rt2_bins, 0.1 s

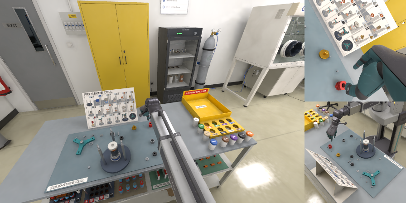R 713 263 148, 11 -14 -98, 77 63 0, 21, tips 15 18 122, 15 73 123, 6 36 86, -9 32 78, -18 32 70. Base. Camera 42 177 757, 82 4 -57, 5 -100 0

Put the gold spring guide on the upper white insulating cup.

0 129 144 119 127 128 128 205 127 126 128 127 131 128 128 128 128 128 128 128 128 128 128 128 128 128
